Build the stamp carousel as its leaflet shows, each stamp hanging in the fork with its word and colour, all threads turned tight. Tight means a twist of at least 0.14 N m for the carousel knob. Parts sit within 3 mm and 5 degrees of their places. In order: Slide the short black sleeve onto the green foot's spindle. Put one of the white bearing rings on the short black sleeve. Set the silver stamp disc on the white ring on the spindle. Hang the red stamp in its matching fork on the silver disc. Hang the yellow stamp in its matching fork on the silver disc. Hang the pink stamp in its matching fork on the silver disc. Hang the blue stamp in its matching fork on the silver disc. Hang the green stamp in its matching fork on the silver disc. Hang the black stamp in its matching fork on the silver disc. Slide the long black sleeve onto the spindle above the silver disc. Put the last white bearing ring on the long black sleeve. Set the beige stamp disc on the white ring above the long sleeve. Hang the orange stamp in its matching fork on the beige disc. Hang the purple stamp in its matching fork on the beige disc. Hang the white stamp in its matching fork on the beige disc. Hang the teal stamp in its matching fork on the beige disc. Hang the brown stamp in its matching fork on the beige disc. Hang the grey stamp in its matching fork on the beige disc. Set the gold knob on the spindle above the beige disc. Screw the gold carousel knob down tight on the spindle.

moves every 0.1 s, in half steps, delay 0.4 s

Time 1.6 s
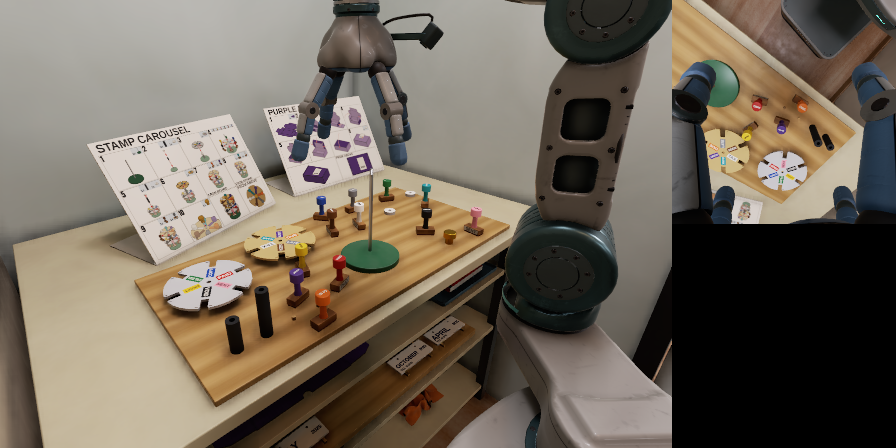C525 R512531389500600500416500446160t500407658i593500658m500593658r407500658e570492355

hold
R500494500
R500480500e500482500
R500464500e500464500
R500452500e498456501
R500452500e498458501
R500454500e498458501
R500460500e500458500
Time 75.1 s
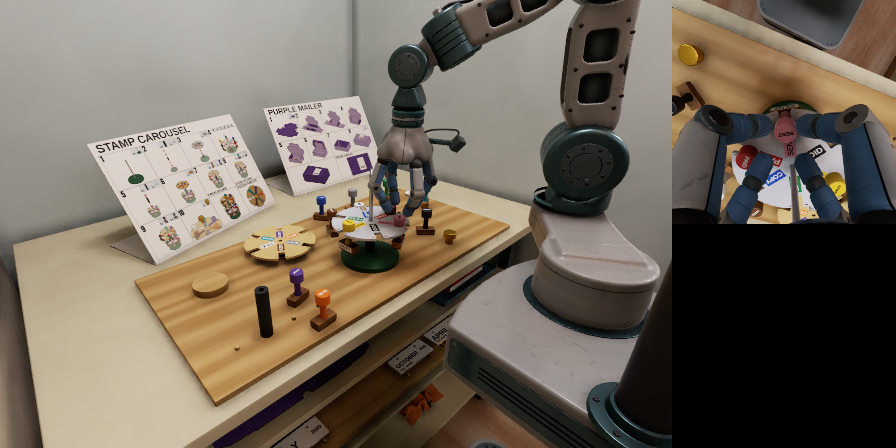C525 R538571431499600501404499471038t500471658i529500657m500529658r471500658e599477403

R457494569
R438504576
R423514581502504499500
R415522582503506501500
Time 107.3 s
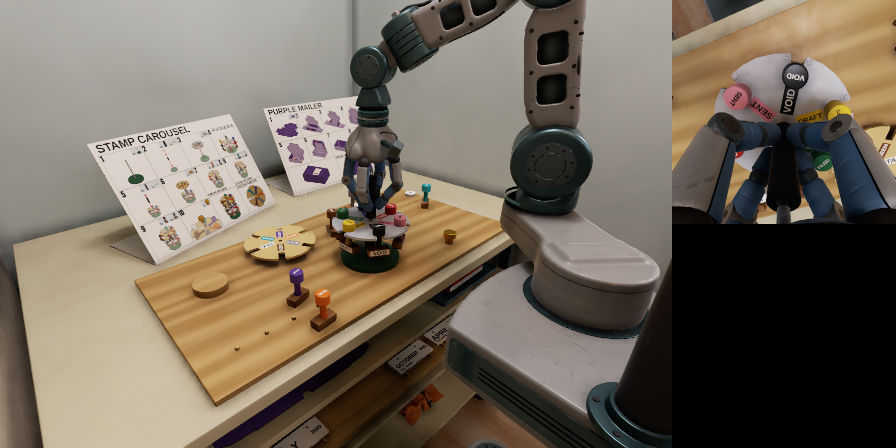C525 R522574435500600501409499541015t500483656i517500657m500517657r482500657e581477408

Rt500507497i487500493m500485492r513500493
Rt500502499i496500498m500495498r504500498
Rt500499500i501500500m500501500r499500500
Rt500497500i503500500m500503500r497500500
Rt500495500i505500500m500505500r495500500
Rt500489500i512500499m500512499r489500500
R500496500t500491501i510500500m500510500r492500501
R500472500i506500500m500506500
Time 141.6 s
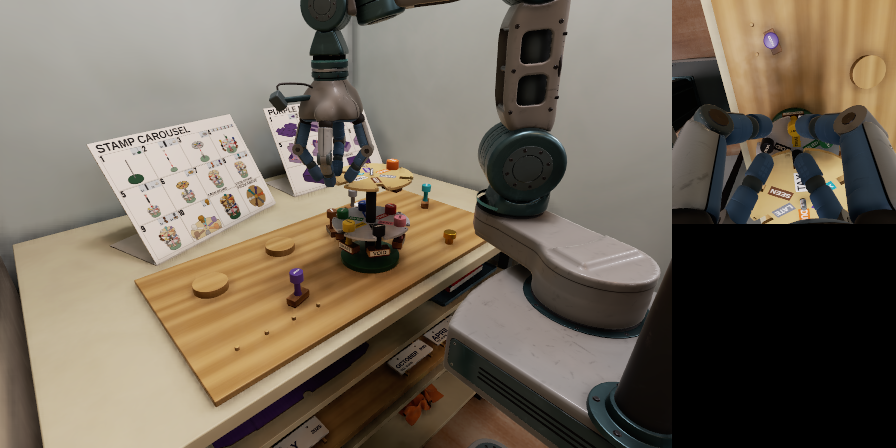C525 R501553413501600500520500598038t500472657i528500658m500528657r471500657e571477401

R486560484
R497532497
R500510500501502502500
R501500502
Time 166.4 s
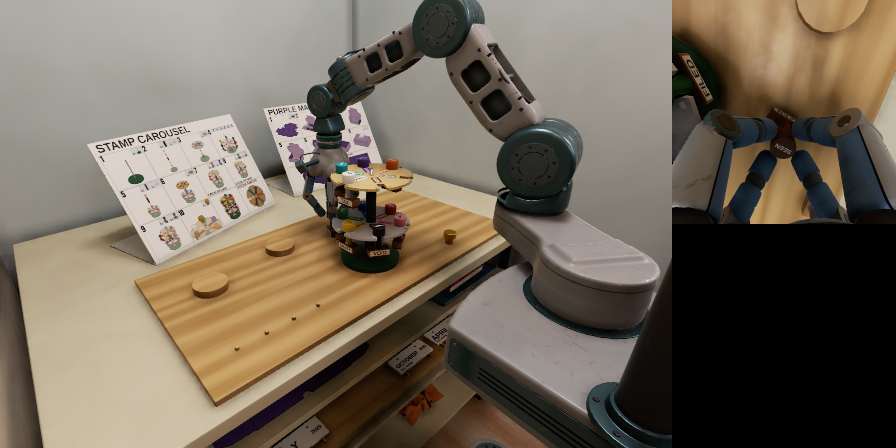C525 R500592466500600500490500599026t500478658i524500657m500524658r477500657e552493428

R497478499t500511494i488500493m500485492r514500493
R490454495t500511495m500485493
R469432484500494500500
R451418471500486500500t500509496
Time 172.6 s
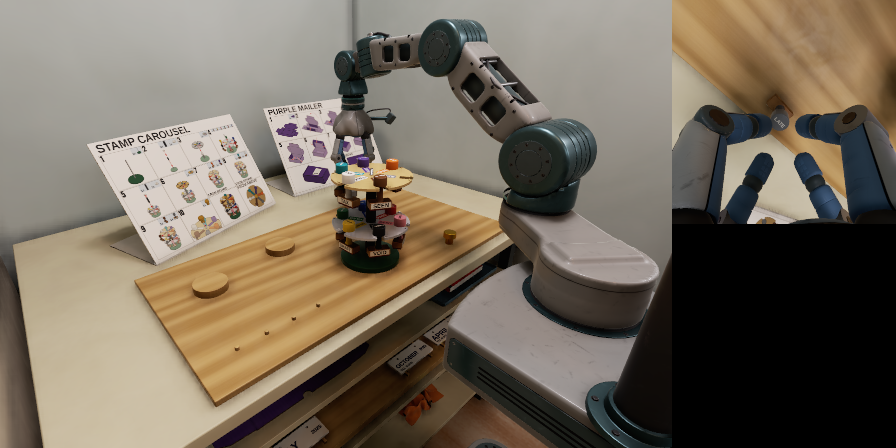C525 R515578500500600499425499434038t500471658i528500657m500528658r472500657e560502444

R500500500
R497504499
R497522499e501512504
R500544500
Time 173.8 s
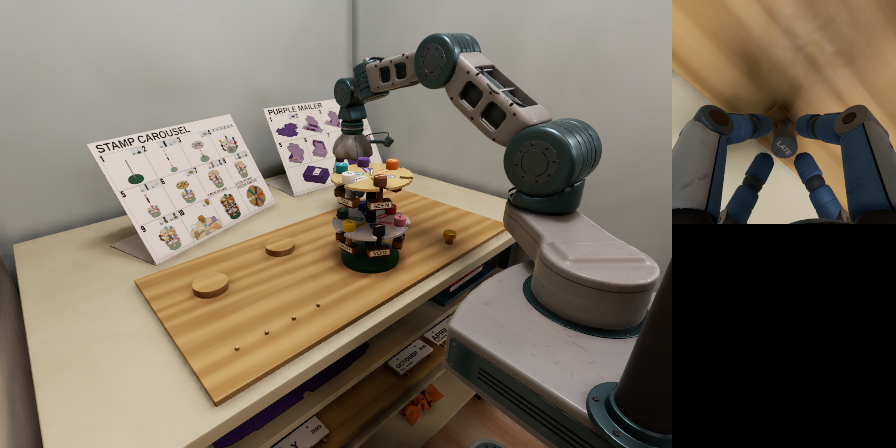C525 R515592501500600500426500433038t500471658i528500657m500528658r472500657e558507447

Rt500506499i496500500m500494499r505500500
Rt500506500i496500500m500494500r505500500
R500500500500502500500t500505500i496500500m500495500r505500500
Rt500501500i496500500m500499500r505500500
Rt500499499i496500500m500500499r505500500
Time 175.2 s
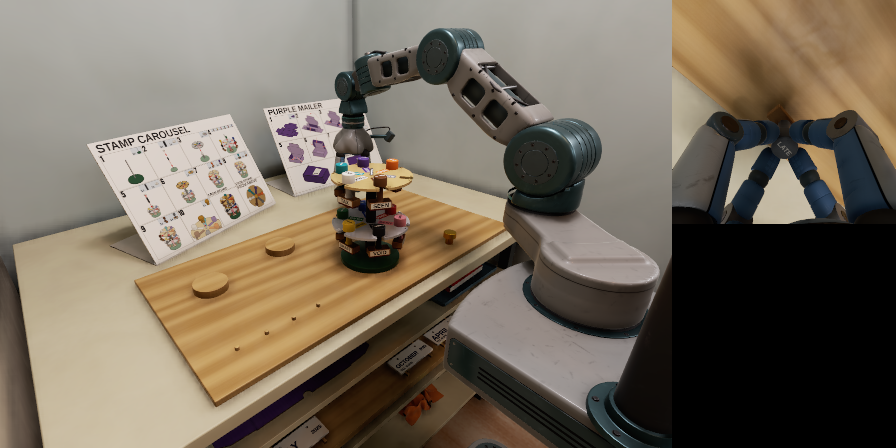C525 R516586500500600500423500436020t500481657i520500657m500520657r481500657e560504445

R578444410497600499500e584450422
R574446405497600499500
R572450401498600501500
R564456396498602501500
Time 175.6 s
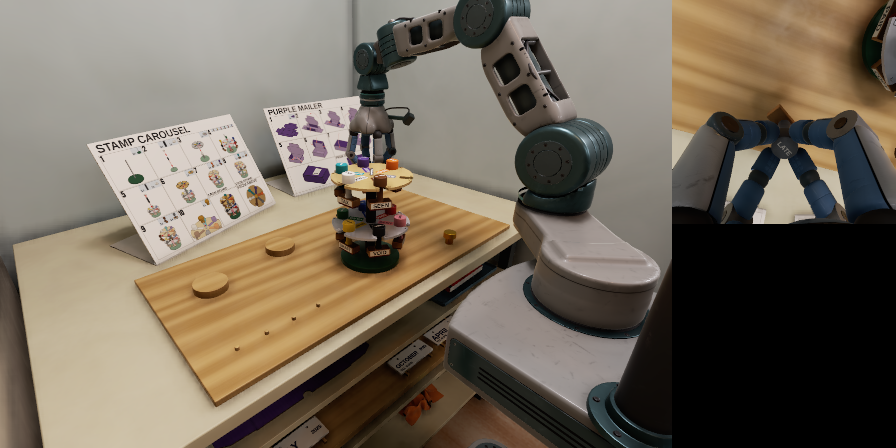C525 R526573488499600501403500477020t500481657i520500657m500520657r481500657e574488431

R555462388496602499500
R546468381496602499500
R531476380496602499500
R506488387496596499500
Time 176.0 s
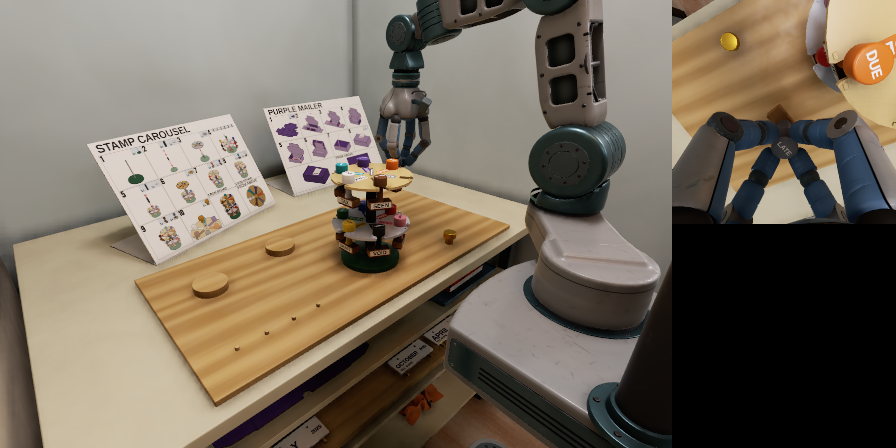C525 R544559465499600502418499557020t500481657i520500657m500520657r481500657e592478413

R483500406497582499500e534512490
R466510442497556499500
R462514478498528501500
R473510495498510501500
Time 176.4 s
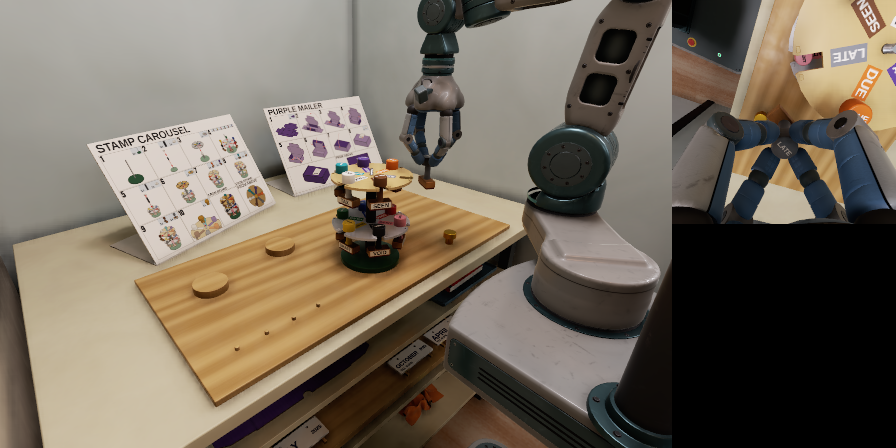C525 R553552440499600501480499598020t500481657i520500657m500520657r481500657e610478395

hold
hold
R500500500498500501500
hold
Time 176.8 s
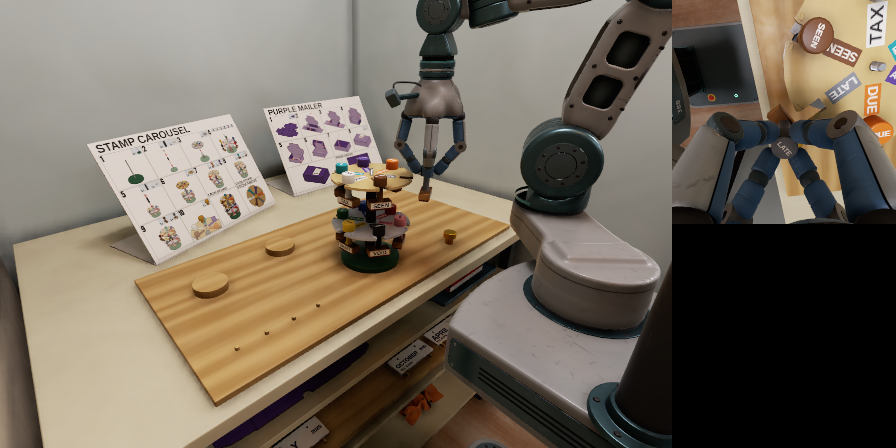C525 R548553427500600501523499597020t500481657i520500657m500520657r481500657e612479395

hold
R488498507500496500500
R474498510500494500500
R464500511
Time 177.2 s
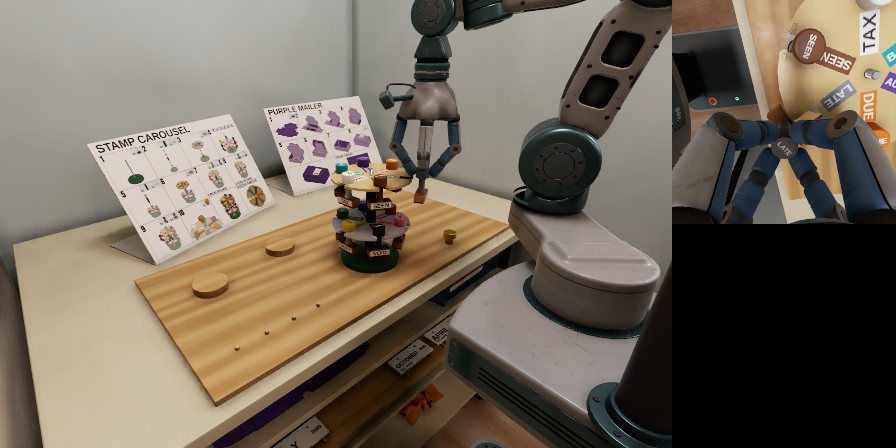C525 R546554427500600500524500597020t500481657i520500657m500520657r481500657e611479395

R466502510
R473504508
R481506505500502500500
hold
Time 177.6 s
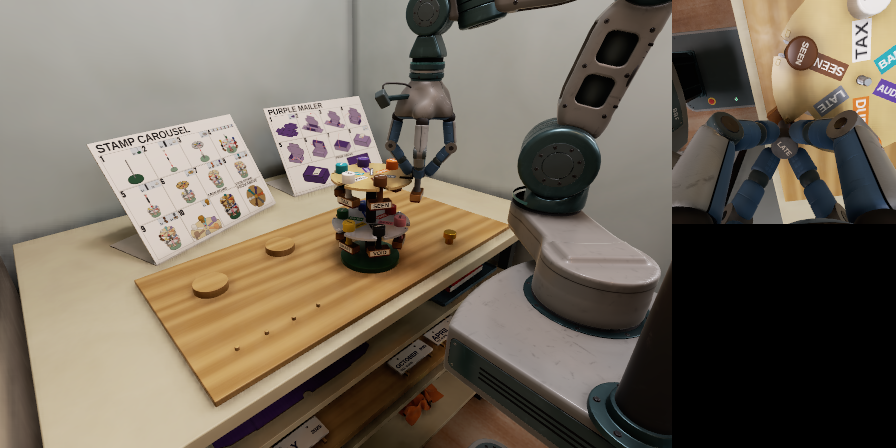C525 R544554428500600500522500597020t500481657i520500657m500520657r481500657e608478396

R498502501
hold
hold
Rt500509496i487500494m500485493r513500494
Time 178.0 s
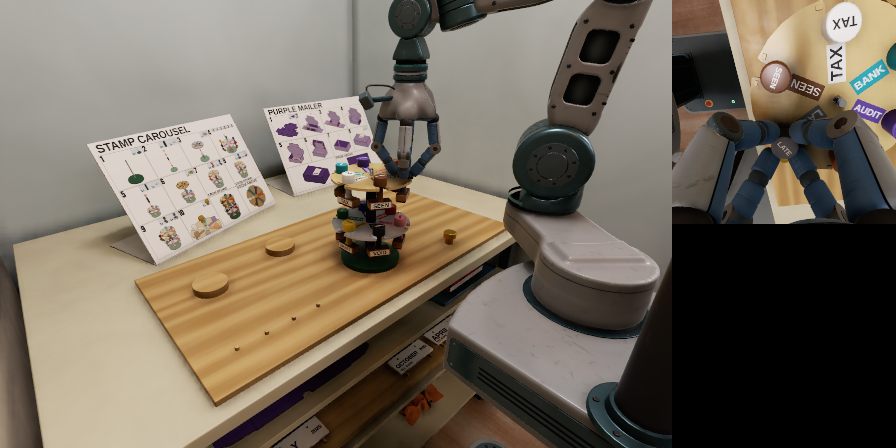C525 R538554430500600500522500598020t500481657i520500657m500520657r481500657e601477399

Rt500503499i496500498m500495498r505500498
Rt500499500i501500500m500501500r499500500
Rt500497500i503500500m500503500r497500500
Rt500495500i505500500m500505500r495500500
R500496500t500491500i509500500m500509500r491500500
R500474500t500493500i506500500m500507500r493500500
R503452501500496500500
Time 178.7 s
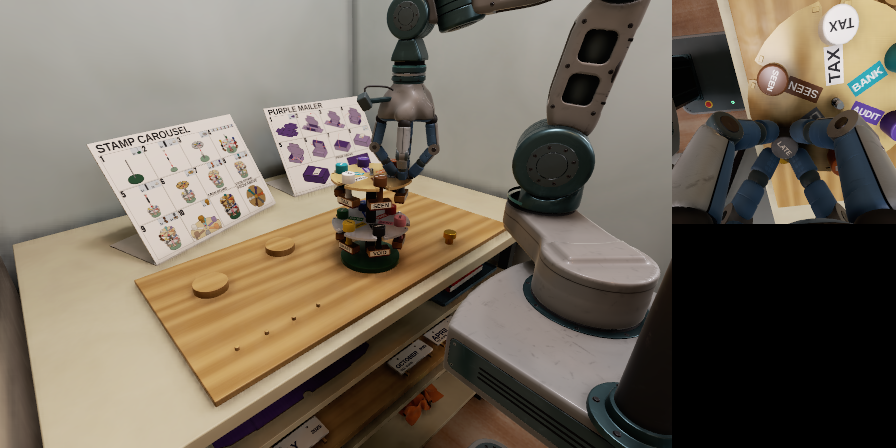C525 R537555430500600500523500597022t500480658i522500657m500521658r480500657e601477399

R519448510500480500500
R540462522500462500500
R566502535500436500500
R582542544502416499500
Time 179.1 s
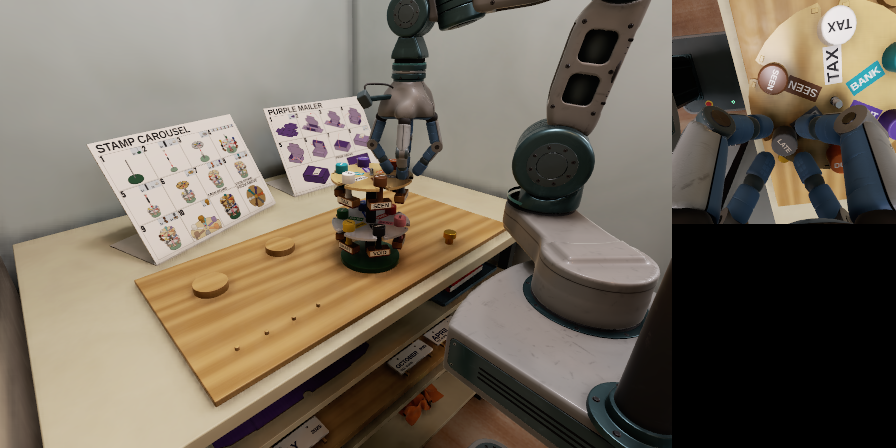C525 R537554430500600500523500597036t500472658i528500657m500527658r473500657e601477399

R581574547502408499500
R572594546502406499500
R563606543501410497500
R555610540502416499500
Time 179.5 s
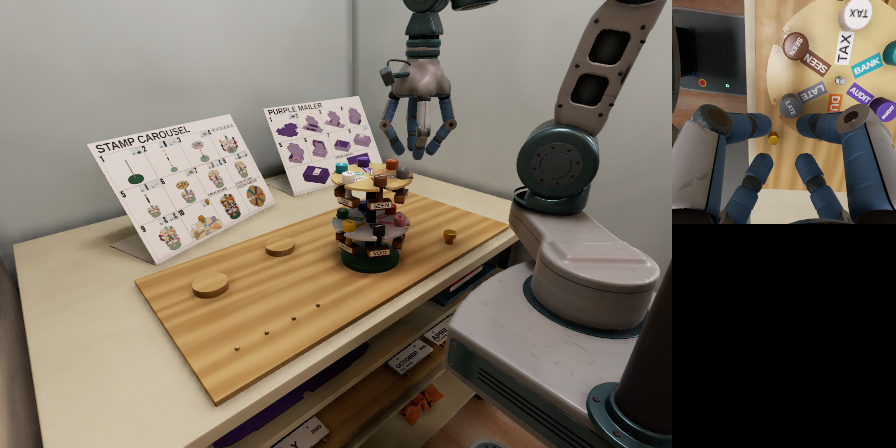C525 R546546434499600500494500600041t500470658i530500657m500530658r471500657e607477396

R547612536502424499500
R541608532502434499500
R527586520502456499500
R512560510502478499500
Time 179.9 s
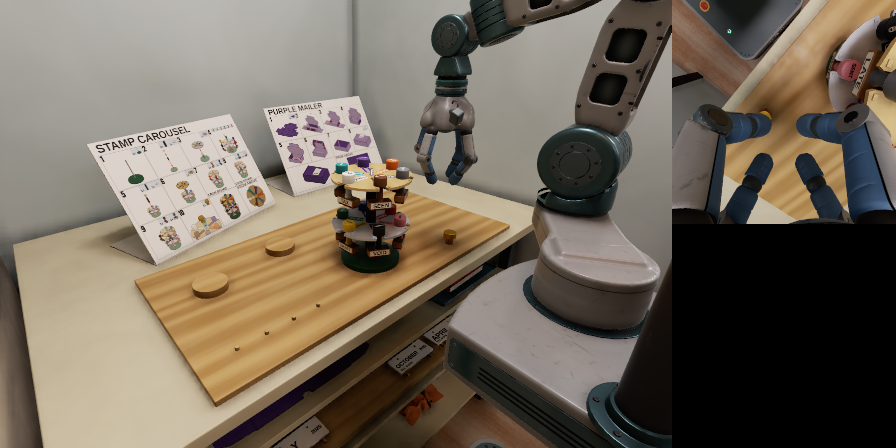C525 R562565444500600500432500573041t500470658i530500657m500530658r471500657e610477396

R503532503502492499500
hold
hold
hold
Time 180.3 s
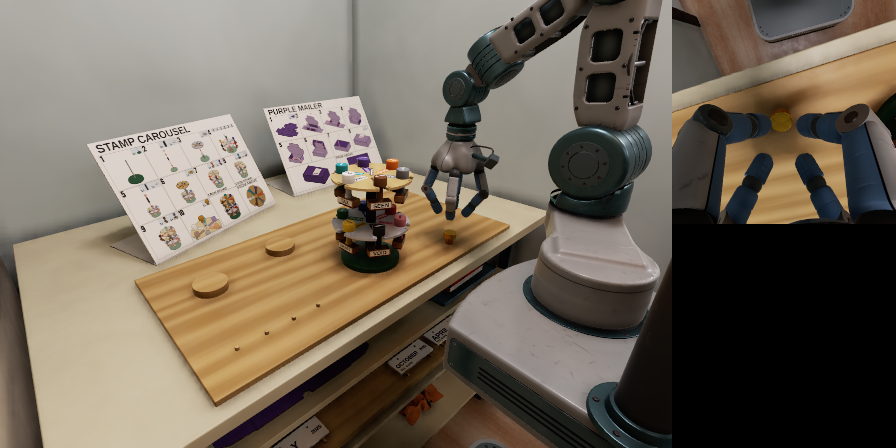C525 R570587450500600499406500535041t500470658i530500657m500530658r471500657e605477406

R500522500
R502542499
R500546500
R498540501
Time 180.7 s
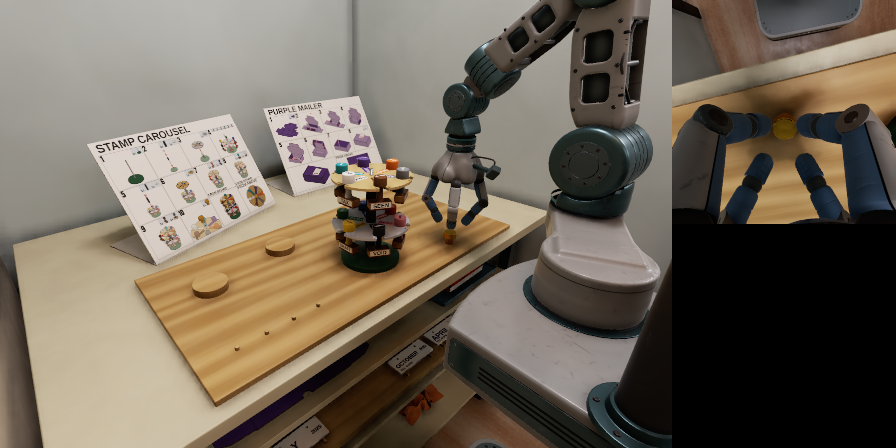C525 R571591451500600500405500531041t500470658i530500657m500530658r471500657e603477408

R500524500
hold
hold
hold
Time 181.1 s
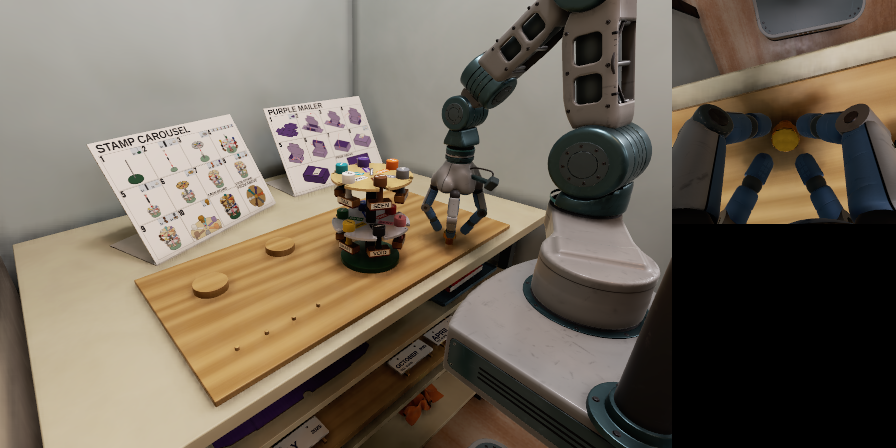C525 R571598451500600500405500531041t500470658i530500657m500530658r471500657e599479413

Rt500505500i496500501m500494500r505500500
hold
Rt500505500i495500500m500494500r505500500
Rt500506500i494500500m500494500r505500500
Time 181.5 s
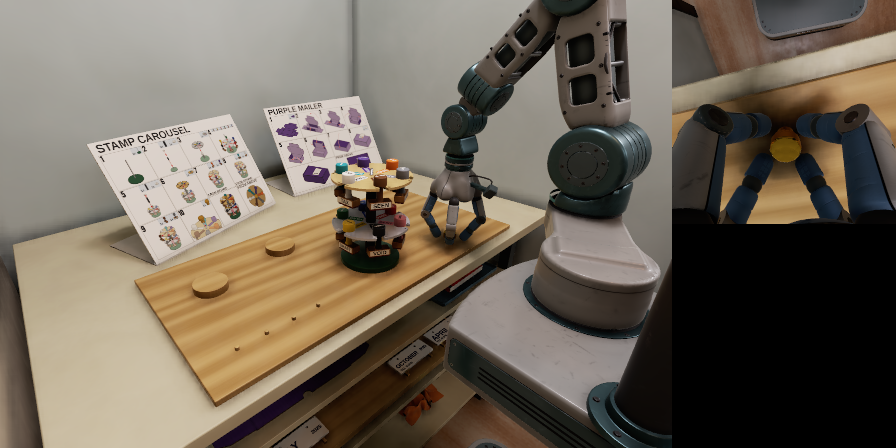C525 R571601451500600500405500531041t500470658i530500657m500530658r471500657e598479415

Rt500505500i494500500m500494500r505500500
R500500500500498500500i497500500m500499499r505500500
Rt500505498i493500497m500492497r506500498
Rt500513493i480500489m500479489r518500490
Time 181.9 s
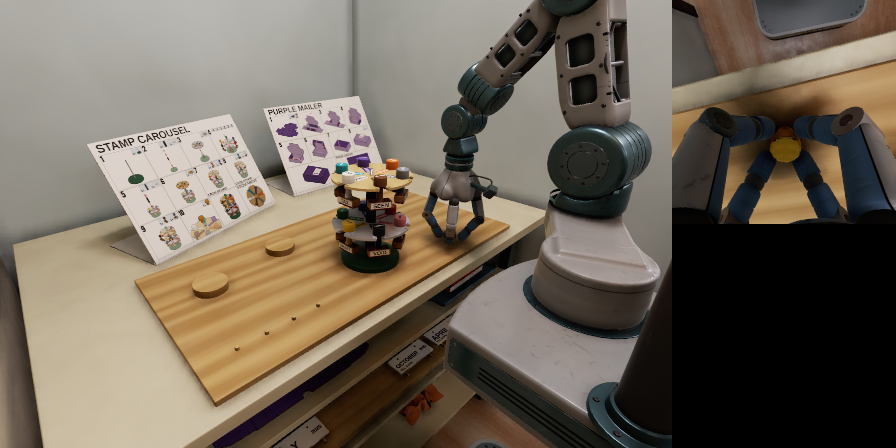C525 R571601451500600500405500531030t500475658i526500658m500525658r475500657e598479415

Rt500521488i469500481m500467481r529500482
Rt500523487i466500479m500465478r532500479
Rt500522488i467500479
R500496500
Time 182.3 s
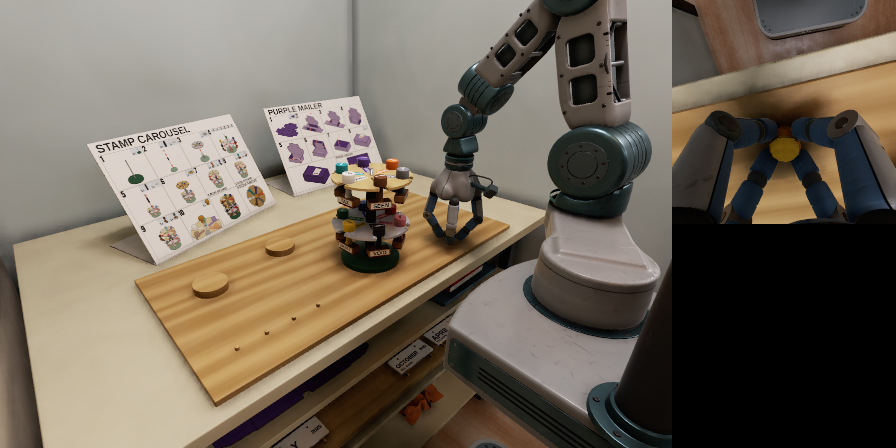C525 R571601451500600500405500531026t500478658i523500658m500523658r478500658e598479415

R499474498500498500500
R497446497500490500500
R488416491500464500500
R480396486500434500500
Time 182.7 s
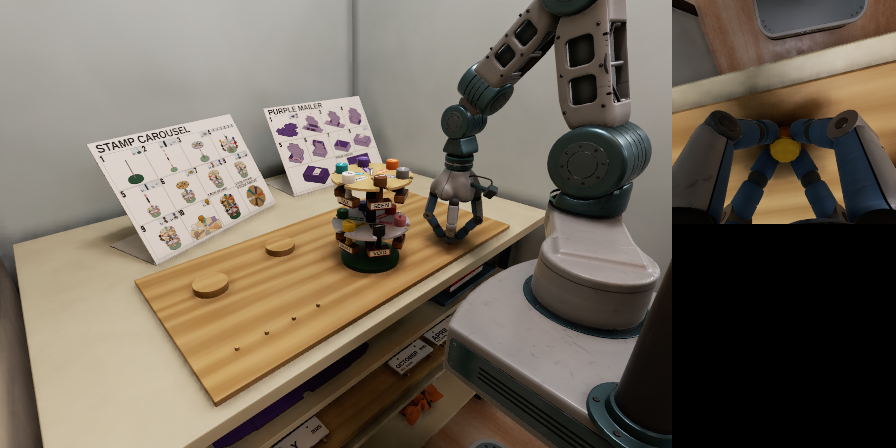C525 R571601451500600500405500530022t500480657i522500657m500521658r480500657e598480415

R472390481500412500500
R466394476498402501500
R455400476497398499500
R447404477499396498500
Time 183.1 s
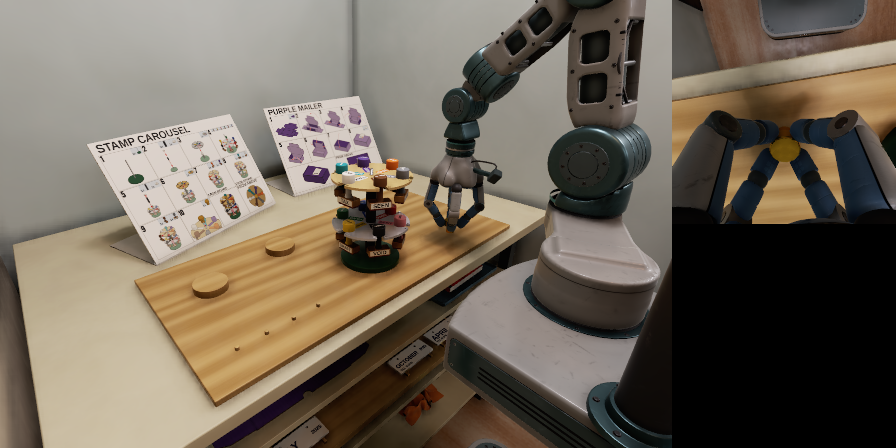C525 R570591450500600500402500519022t500480657i522500657m500521658r480500657e603477407

R436410477500396500500
R427414476500396500500
R415420476499396498500
R402428476499396498500
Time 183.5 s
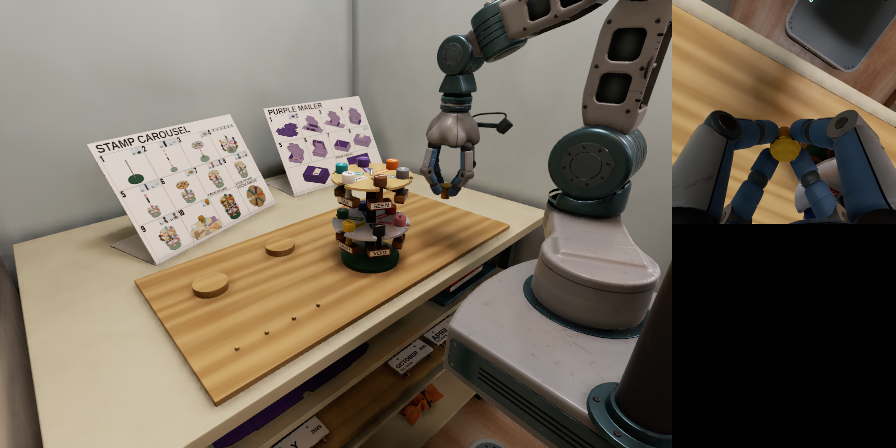C525 R563568445500600500413500451022t500480657i522500657m500521658r480500657e611476398

R394442477500396500500
R396458476500402500500
R415492482500422500500
R438524488500444500500
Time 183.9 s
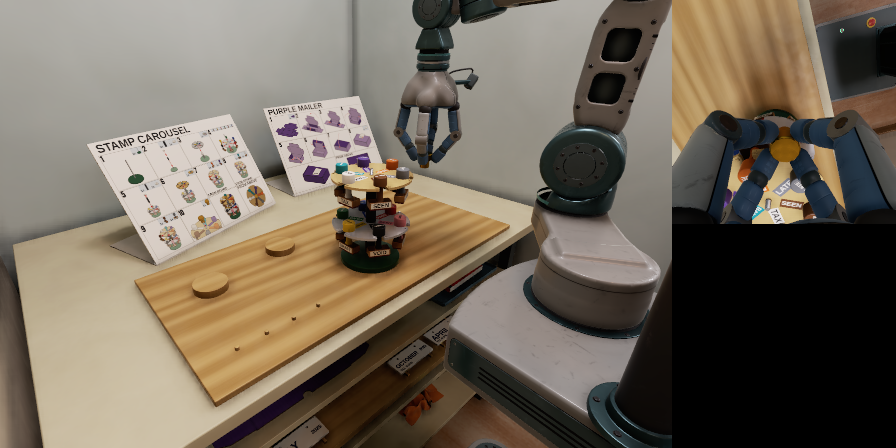C525 R548549440500600500472500404022t500480657i522500657m500521658r480500657e607476399

R470540494498468501500
R490540497
R500524500501500502500
hold
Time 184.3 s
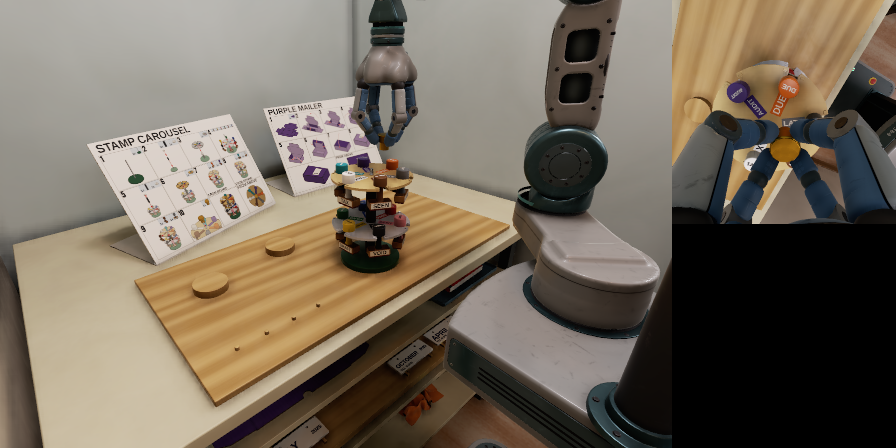C525 R526540436500600500540500409022t500480657i522500657m500521658r480500657e592477405

hold
hold
R500506500501500502500
R500510500503500501500
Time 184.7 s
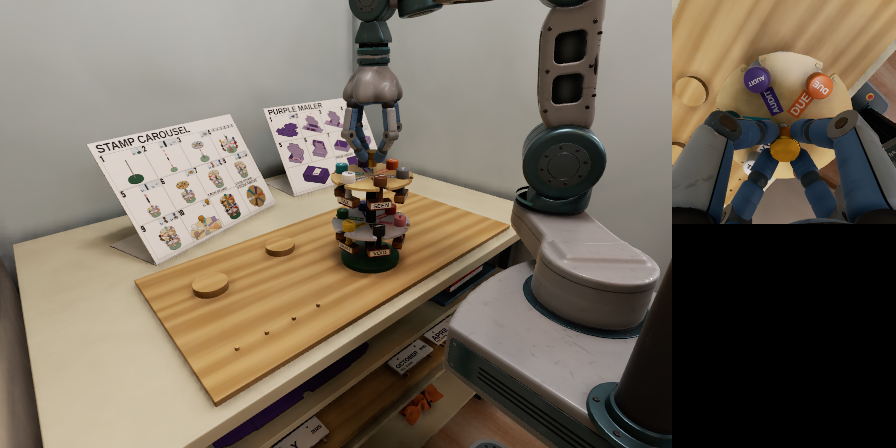C525 R522548435500600500553500415022t500480657i522500657m500521658r480500657e588477406

R501512502503500501500
R498510501
R500506500
R500502500
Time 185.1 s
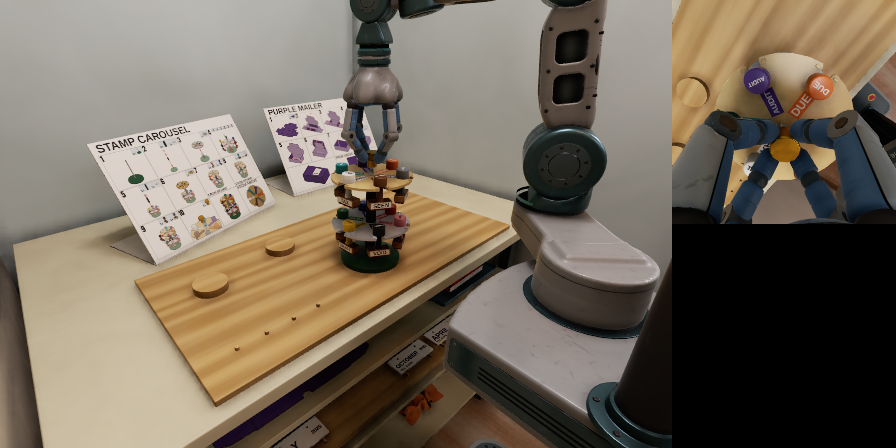C525 R522548435500600500553500415022t500480657i522500657m500521658r480500657e588477406

hold
hold
R500500500500546500500
R500502500500592500500
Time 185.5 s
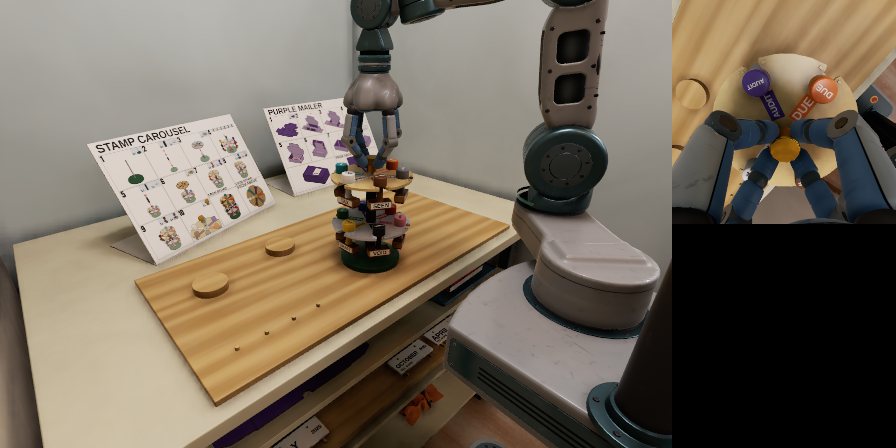C525 R522551435499600501553502415022t500480657i522500657m500521658r480500657e589477406

R501502502500610500500e498504505
R501502502500612500500
R500502500500612500500
R500502500500612500500
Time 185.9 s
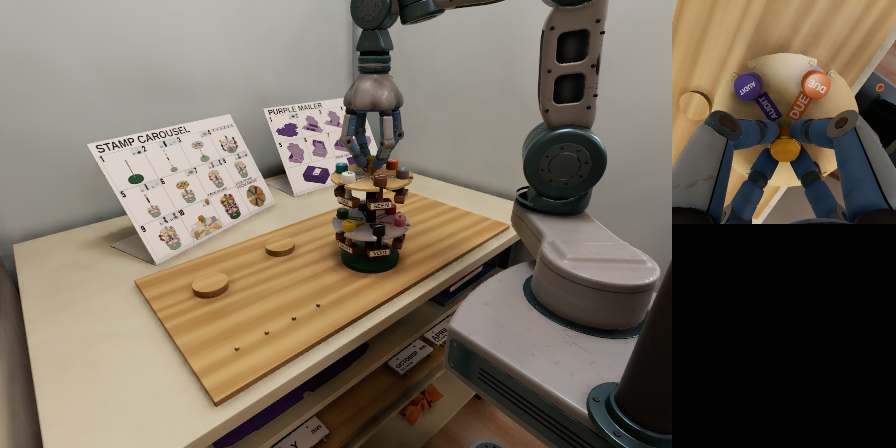C525 R522551435499600501532502405022t500480657i521500657m500521658r480500657e588477406

R500502500500610500500
R500502500500610500500
R500502500500610500500
R500502500500612500500
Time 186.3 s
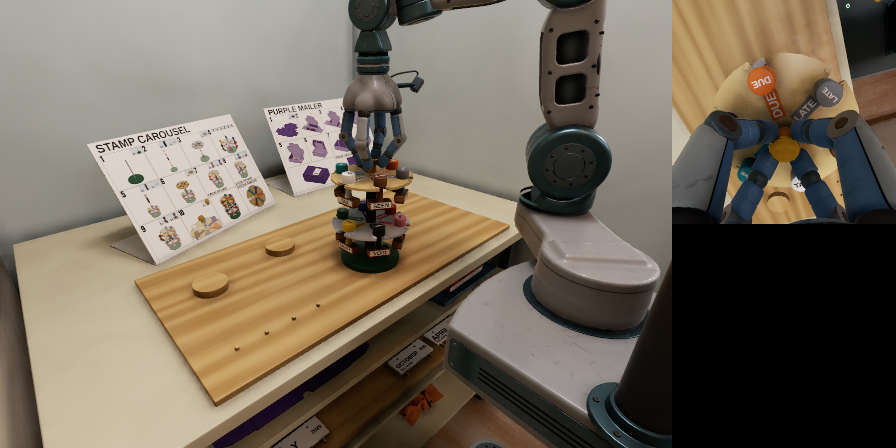C525 R522551435501600501451501413022t500480657i522500657m500521658r480500657e588477407

R500502500499612498500
R500502500499612498500
R500502500500610500500
R500502500500610500500
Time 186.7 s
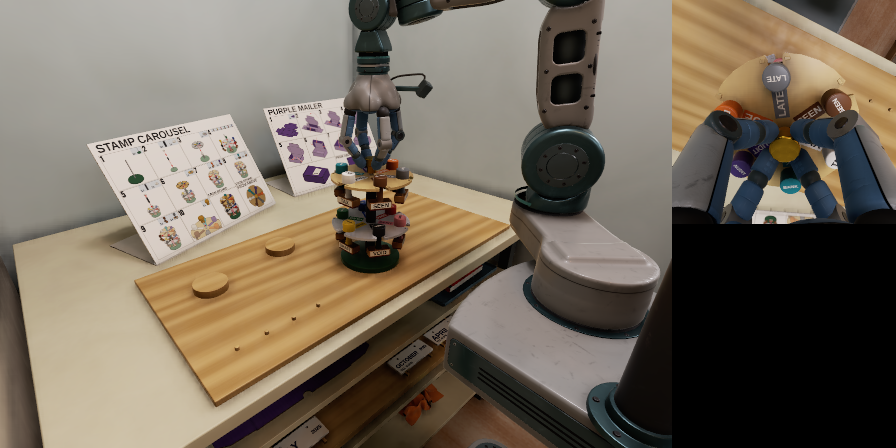C525 R522551435501600500403501477022t500480657i521500657m500521658r480500657e587477406

R500502500500612500500e501500504
R500502500500612500500
R500502500498610501500
R500502500498610501500
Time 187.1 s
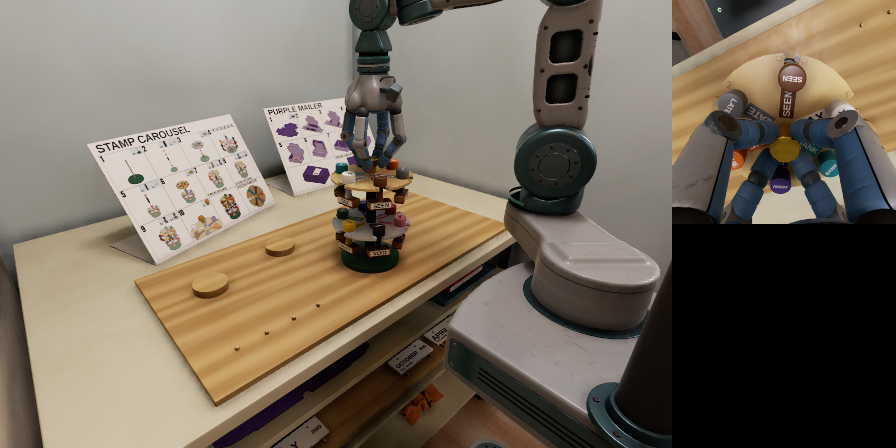C525 R522551435500600499418501557022t500480657i522500657m500521658r480500657e587477406

R500502500498612501500
R500502500498612501500t500521489i467501479m501466478r531501480
R498502501500612500500i467501479m501466478r531501480
R498502501500612500500i467501479m501466478r531501480
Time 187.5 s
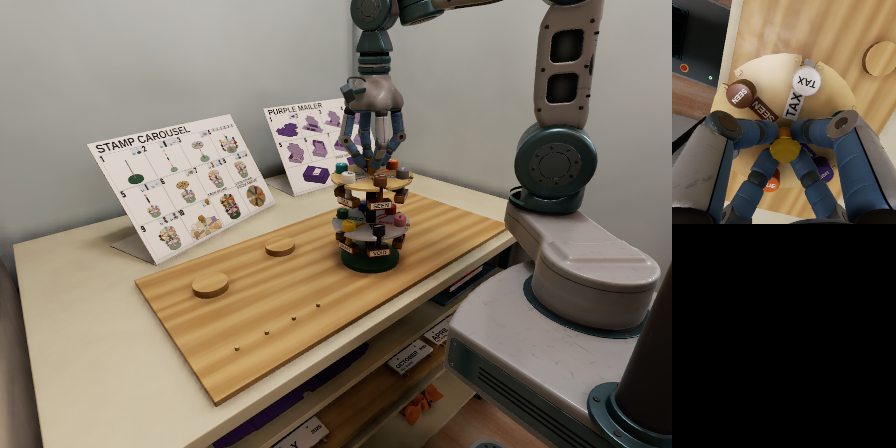C525 R522551435500600499487501599022t500480657i521500657m500521658r480500657e587477406

R498502501498610501500i467501479m501466478r531501479
R500502500498610501500i467501479m501466478r531501479e502500499
R500502500500612500500i467501479m501466478r531501480
R501502502500604500500i467501479m501466478r531501480
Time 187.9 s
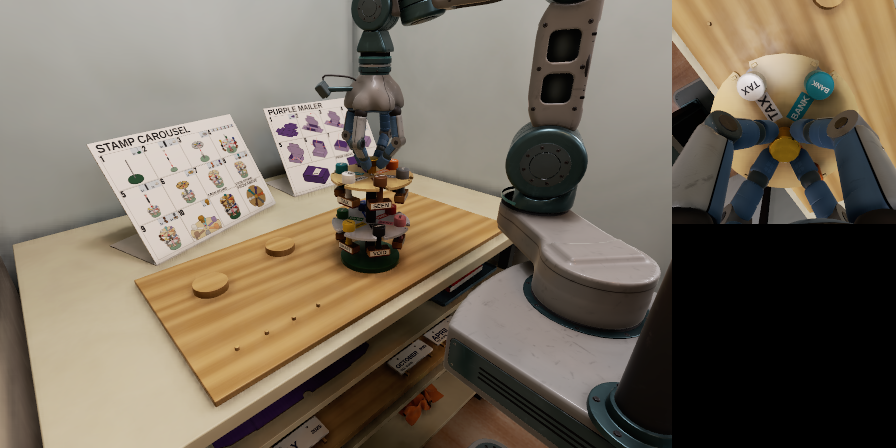C525 R522551435499600500565501576022t500480657i521500657m500521658r480500657e587476404

R501502502500564500500
R501502502501524502500i467501479m501466478r531501480
Ri467501479m501466478r531501480
Ri467501479m501466478r531501480
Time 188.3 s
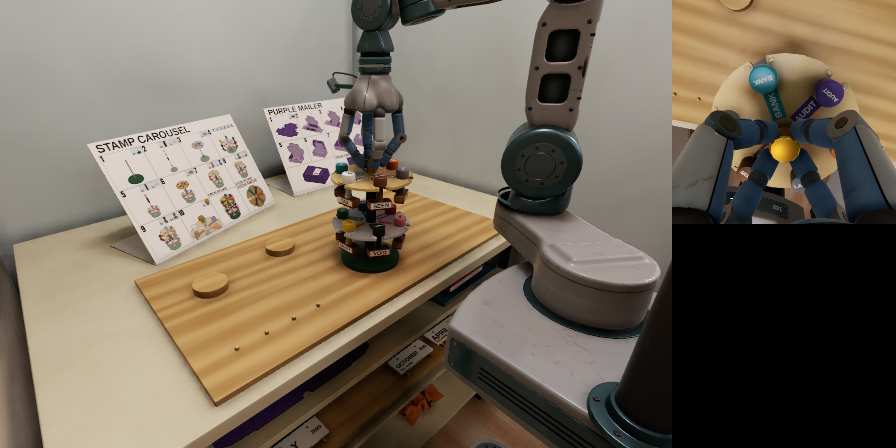C525 R522551435499600500600501504022t500480657i521500657m500521657r480500657e587476403

Rt500516492i474501486m501473485r524501486
R500502500500498500500t500506498i491500496m500490496r509500496
Rt500499500i501500500m500501500r499500500
Rt500497500i503500500m500503500r497500500
R501504502500490500500t500495500i505500500m500505500r495500500
R501502502500452500500t500494500i506500500m500506500r494500500
R500498500500410500500i504500500r495500500
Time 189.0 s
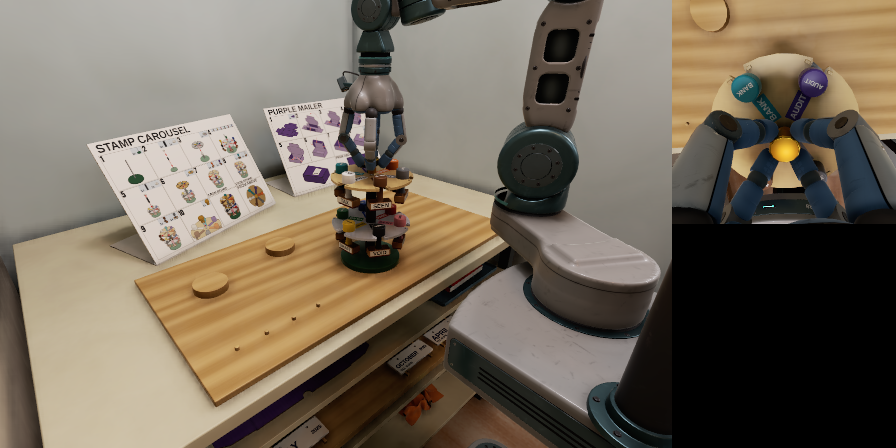C525 R522551435499600500599501484024t500479658i522500658m500522658r479500657e587476403

R500496500502390499500m500502500
R500498500502388499500
R500500500502388499500
R500500500502386499500
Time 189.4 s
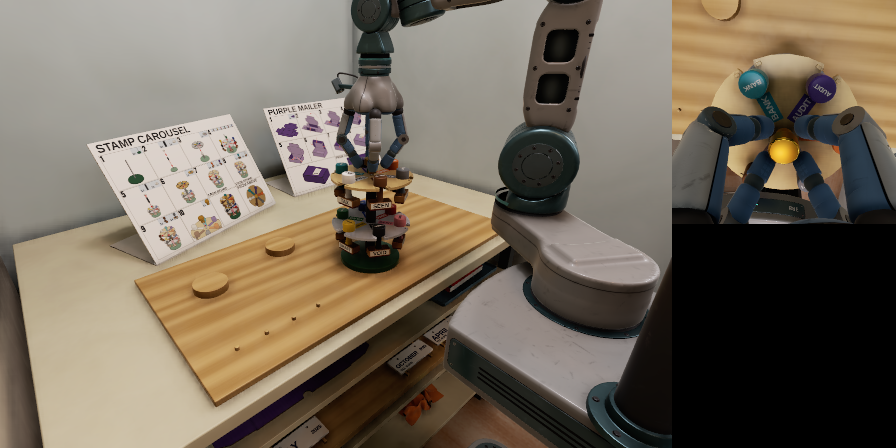C525 R522552435499600500600501509036t500473658i528500658m500527658r473500657e587476403

R500500500500386500500
R500500500500388500500
R500500500502388499500
R500500500502386499500
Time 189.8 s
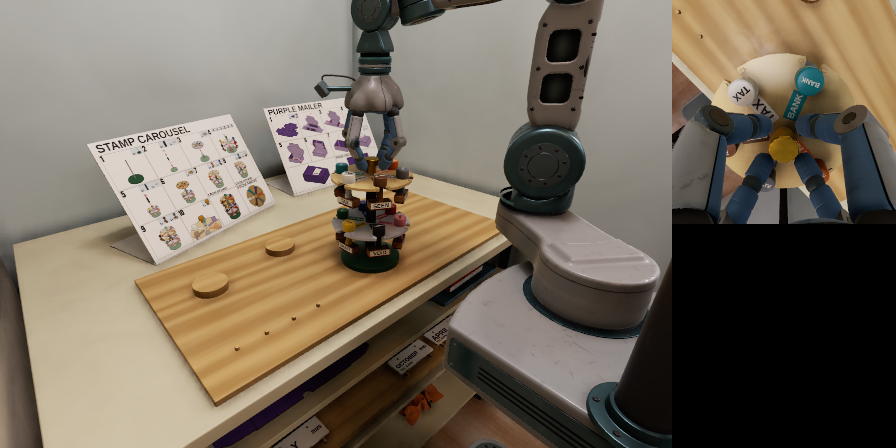C525 R522551435499600501560500580038t500471658i529500658m500529658r471500657e587476404

R498500501502386499500
R500500500500388500500
R500500500499388498500
R500500500501386497500
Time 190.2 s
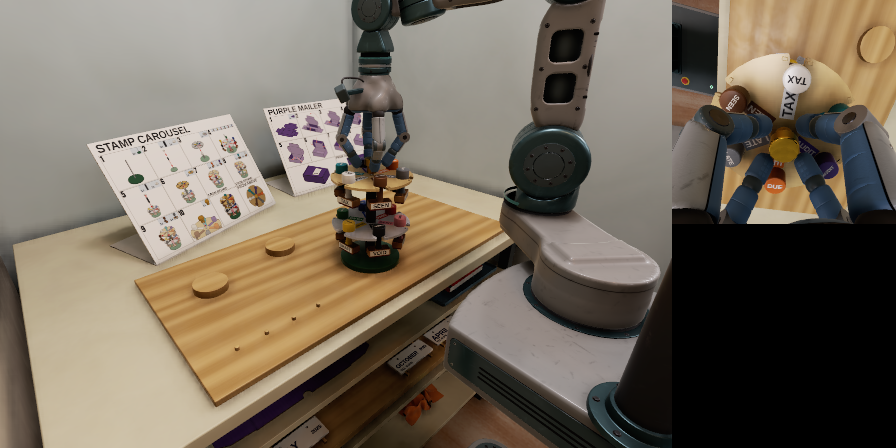C525 R522551435499600501479499598038t500471658i529500658m500529658r471500657e588476405

R500500500502386499500
R500500500500388500500
R500500500500388500500
R500500500502386499500
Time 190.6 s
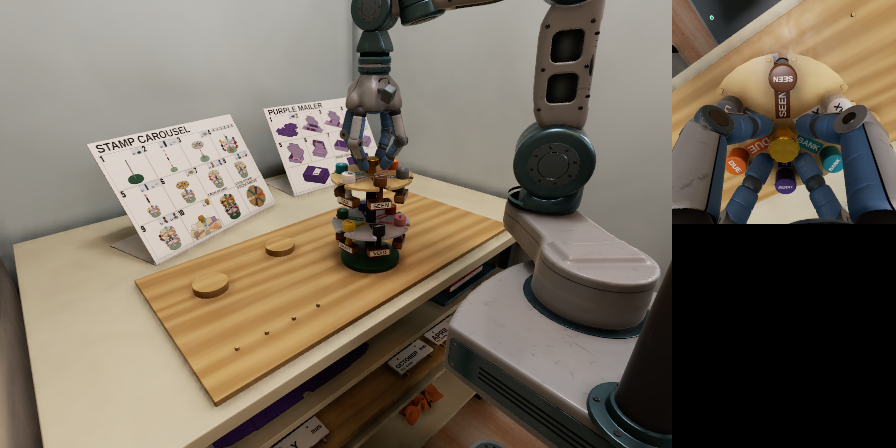C525 R522551435499600500413499549038t500471658i529500658m500529658r471500657e588477405

R500498500502386499500
R500498500500388500500
R500500500500388500500
R502500499502386499500
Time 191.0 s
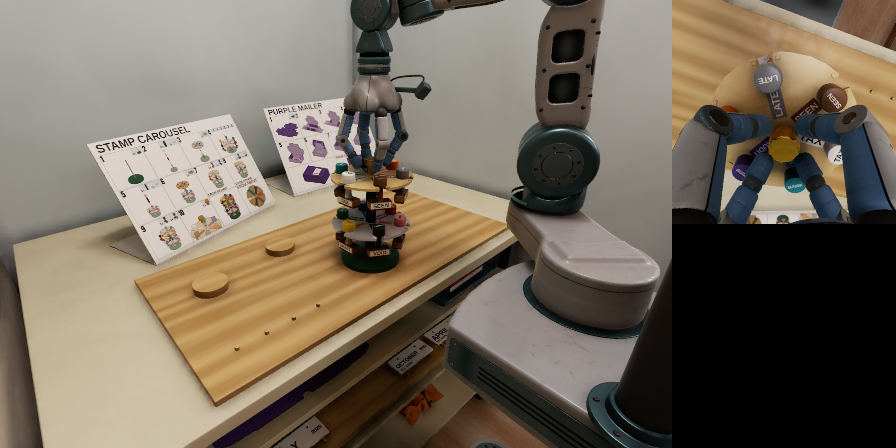C525 R522551435499600500406499466038t500471658i529500658m500529658r471500657e588477406

R500500500502386499500
R500500500500396500500
R500500500500434500500
hold
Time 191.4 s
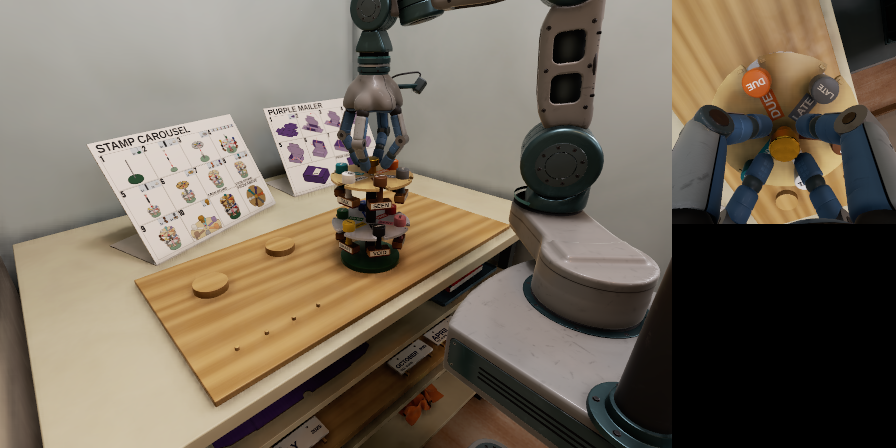C525 R522551435500600500463500407038t500471658i529500658m500529658r471500657e588477406

hold
hold
Rt500505500i495500500m500494500r504500501
hold
